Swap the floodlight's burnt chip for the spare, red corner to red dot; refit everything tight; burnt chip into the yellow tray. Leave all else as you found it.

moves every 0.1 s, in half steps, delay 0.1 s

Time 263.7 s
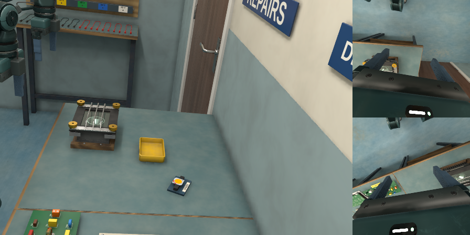C527 R407603447501600500508500600110e381560378 L400601541500600500507500600110e347560591

hold
B502502502
B506507507
B512514515
B517520522
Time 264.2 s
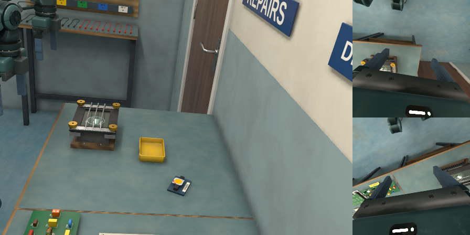C527 R409603451501600501506499600110e383560379 L401601544500600500506500600110e347560593

B522526527
B525530531
B527533534
B528534536
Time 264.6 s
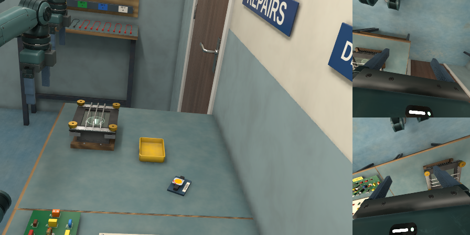C527 R421603471501600500498500600110e399560396 L404601564500600500497500600110e346560606

B528534536
B527532534
B524529531
B521524526
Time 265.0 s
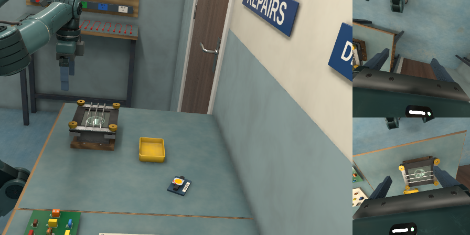C527 R433603498501600500487500599110e420560421 L406601588500600499486500599110e344560624

B516519521
B511513514
B505506507
hold
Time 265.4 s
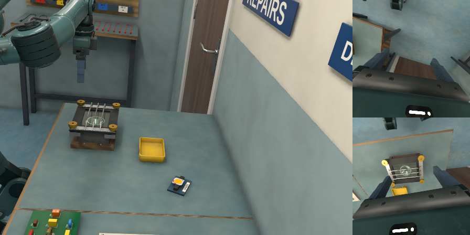C527 R438603513501600500481500598110e430560438 L406601601500600499481501598110e341560635

hold
hold
hold
hold
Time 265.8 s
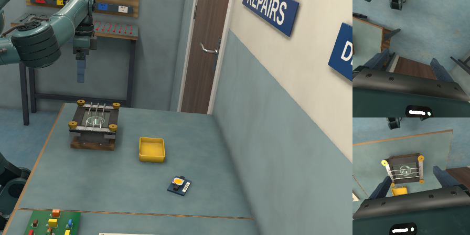C527 R437603512501600500481500598110e431560438 L406601601500600499481500598110e341560635

hold
R507504493500534500460 L507504483500526500460
R515508489500570500460 L513508467500552500460
R519510482500592500460 L516510454500570500460
R521512482500604500460 L517514446500582500460e537478487
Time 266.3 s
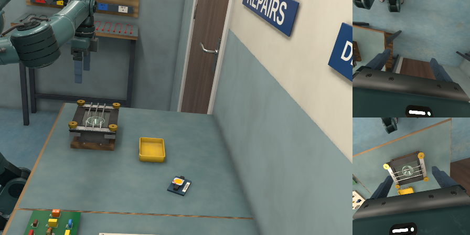C527 R440604511501600500516500599095e430560436 L407602596500600500507500600096e346558634

R523512482500610500460e492488483 L521514442500588500460e543476484
R522512480500612500460e492488483 L523514442500592500460e547480484
R522512480500610500464e495490484 L521516440498594500463e549486482
R523512482500610500500e495492486 L521516440498594500500e550488480
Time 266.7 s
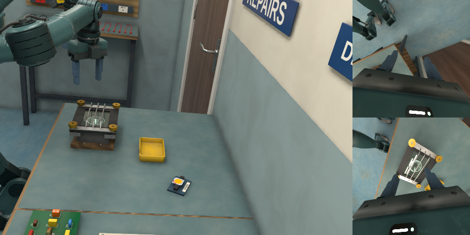C527 R444606507501600500578499563063e429558433 L412605585500600500561500579065e353554631

R523512482500612500500e495492486 L521514442498592498500e552490475
R522512480500612500500e495492488 L521514442500592498500
R522512480500610500500e495492488 L521514442500592498500
R522514480500610500500e495492490 L523514440498594500500
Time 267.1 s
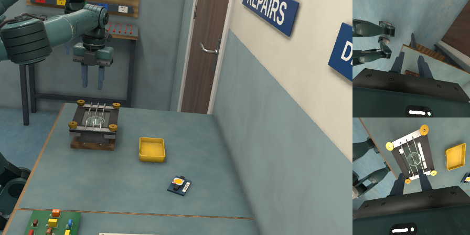C527 R449609502500600500596500473036e428556430 L417608571500600500599500511037e368551624

R523512482498610500500 L521514440498594500500
R523512482498612500500 L521514442500592498500
R523512482500612498500 L521514442500592498500
R522512480500610498500 L521514440498594498500e549508464
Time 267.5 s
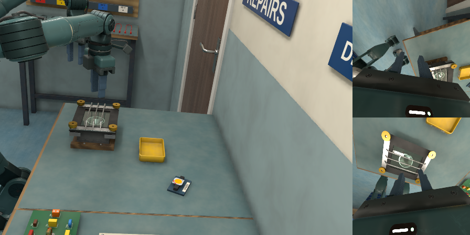C527 R454612499500600500553500415036e427555428 L421611559500600500587500451037e377552619

R522512480500610500500 L521514440498594498500e547506460
R521512482498610500500e494488499 L521514442500592498500e549512460
R521512482498610500500e494486501 L521514442500592498500e547516458
R523512482500612500500e494490499 L521514442498592500500e546518456
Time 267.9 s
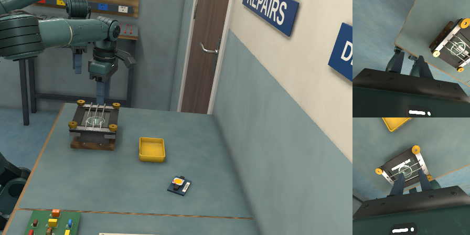C527 R459615494500600500461500408036e425552427 L427615544500600500525500403037e391555607

R522512480500612500500e496492498 L521514442498592498500e542520454
R522514480498610500500e496492500 L521514442500592498500e540520454
R523512482498610500500 L521514444500590498500e536520455
R523512482498608500500 L519512446498584498500e530518457
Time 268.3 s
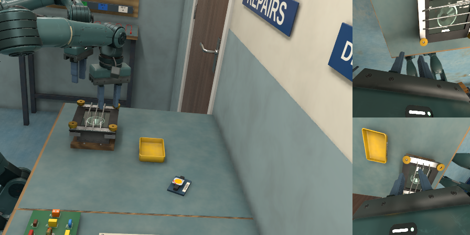C527 R464618490500600500409500459036e425551427 L431617533500600500464500407037e398559599

R519510484500594498500 L516510456498570498500e523514464
R513508487500572498500 L511508467500552498500
R507504493500540500500 L506504481500530498500
hold
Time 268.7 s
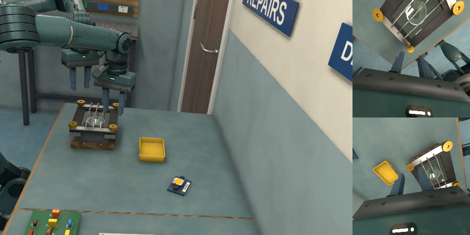C527 R468620486500600500404500527036e424549427 L435620523500600500421500438037e404562591

hold
hold
hold
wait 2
R500530500500498500500 L501530506500502500500
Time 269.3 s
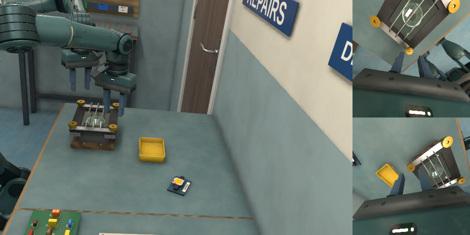C527 R468620486500600500405500532036e424549427 L435620523500600500419500442037e404562590

R500556498500496500500 L499560510
R500556498498496500500 L501558508500502502500
R500538500 L500540502
R498524500 L500526498
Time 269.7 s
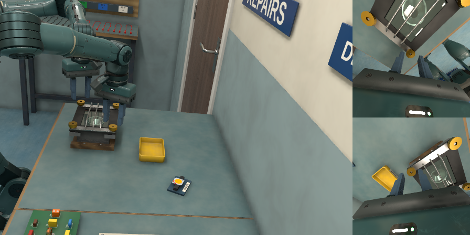C527 R468629486500600500405500530036e426553428 L435629524500600500418500443037e405568592

R500516500 L500518500
R500512500 L500512500
R500510500 L500508500e500498500
L500504500e500494498
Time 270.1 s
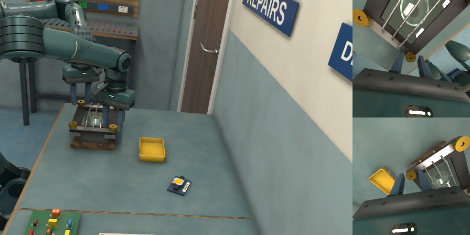C527 R468633486500600500405500530036e427555428 L435634524500600500418500443037e405570591

L500502500
hold
R500500500500500500481 L500500500500500500481
R500500500
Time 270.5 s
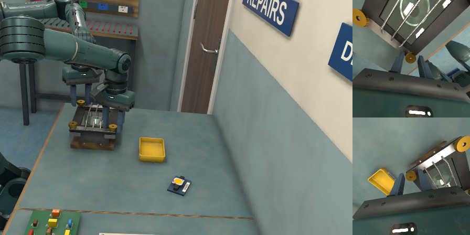C527 R468634486500600500405500530036e427555428 L435635524500600500418500443037e405569591

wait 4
L498498498500500500490
R500500500500500500490
R498498500
hold
hold
hold
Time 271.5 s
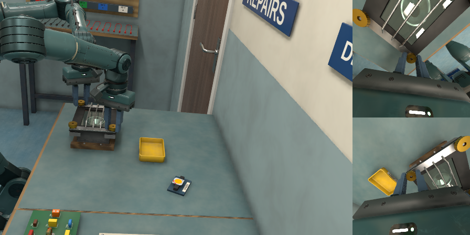C527 R468634486500600500405500530024e427555428 L435635524500600500418500443025e405569591

hold
R498498500502450500500 L498498498500450500500
R498498500502400502500 L498498498500402502500e498490500
R498498500500384502500 L498500498500384502500
R498498500500382502500 L498500498500382502500e498486498
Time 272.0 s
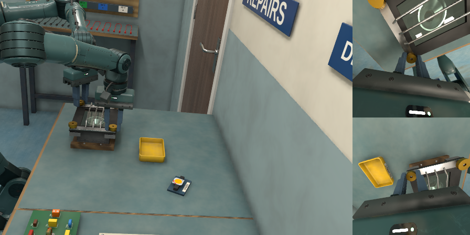C527 R468634486501600500401500483024e427557427 L435634524500600500453500412025e405569591

R498498500502382502500 L498500498500384502500
R498498500502382502500e501512494 L498500498498384504500e500486496
R498498500500382502500 L498500500498382504500
R498498498500384502500 L498500500500382504500e498484496
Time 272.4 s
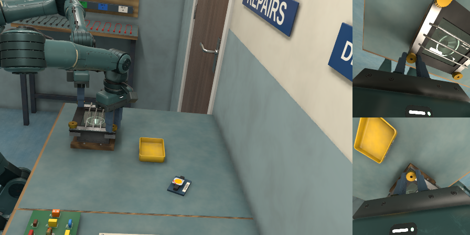C527 R468634486501600500452500412024e428560425 L435634524500600500540500408025e405565590

R498498498500384502500 L498500500500382502500
R498498498500384502500 L498500500500384504500e497482494
R498498498500382502500 L498500500500384504500
R498498498500382502500 L498500500500382504500
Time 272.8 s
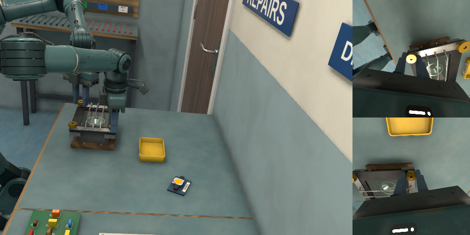C527 R468634486500600500538500407024e428564424 L435634524501600500596499473025e404562589

R498498498500384502500e502508496 L496500500500382504500e497480490
R498498498502382502500 L496500500501382506500
R498498498502382502500 L496500500501384506500e497480488
R498498498500382502500 L496500500501382506500
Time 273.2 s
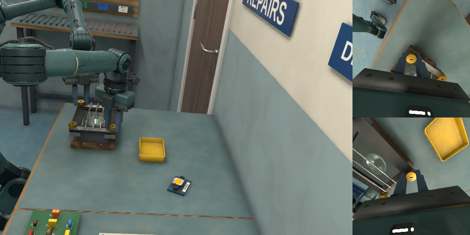C527 R468634486501600500596499472024e429566423 L436634524501600500581499558025e404557588

R498498498500384502500 L496502500500382504500e495476488
R500498498500384502500 L496502500500384504500
R500498498500384502500e500504500 L494502501498384504500e495476486
R500498498500384502500 L494502499498384504500
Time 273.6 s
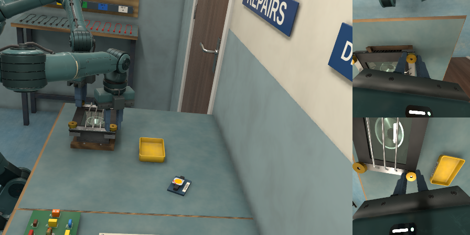C527 R468634486501600500575499566024e429569422 L436634524501600501494500600025e402551584

R500498498500382502500 L494502499498384504500e494476482
R500498500500382502500 L494502499498382504500
R500498500500384502500 L494502499500382504500e492474479
R500498500500382502500 L494504499500382504500
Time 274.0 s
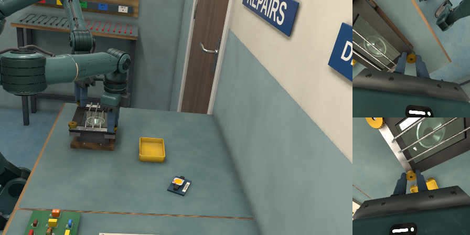C527 R468634486500600500508500600024e429570422 L436634524501600500426501567025e401546581

R500498500500382500500 L494504499500384504500e489470471
R500498500500392500510 L494504499500392504510
R500498500500432500508 L494504499500432504507
R500498500500476500500
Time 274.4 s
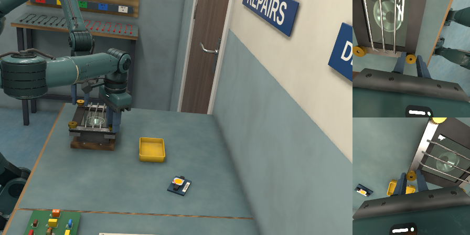C527 R468633486500600500432500574029e429572422 L435634524501600500400501491033e398540575

L502500500500496502500
R500502500500508500500 L500500500500508500500
R500502500500550500500e498490500 L500500500500550500500e503510512
R500500500500594500500 L500500500498594500500
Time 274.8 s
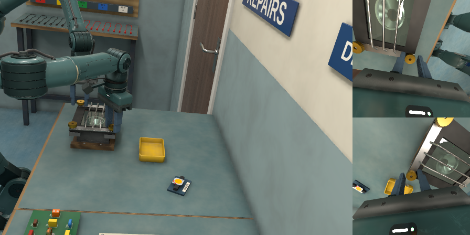C527 R468634486500600500434500575032e429573422 L435634524500600500400500494032e398540575

R500498500500614500500 L500498500498614498500e511530529
R500500500500616500500 L502498500498616498500
R500500500498616498500 L502500500500616498500e510528523
R500500500498618500500 L500500500500616498500
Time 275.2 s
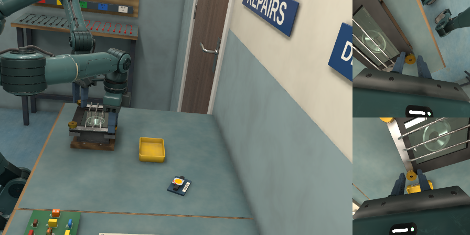C527 R468633486500600500524500597032e429570422 L435634524500600500438500579032e401547581

R498500500500618500500 L500500500498618498500e506526520
R500502500500616498500 L500500500498618498500
R500500500498618500500e498486504 L500498500500618498500
R500498502498618500500 L500500500500616498500e505522512
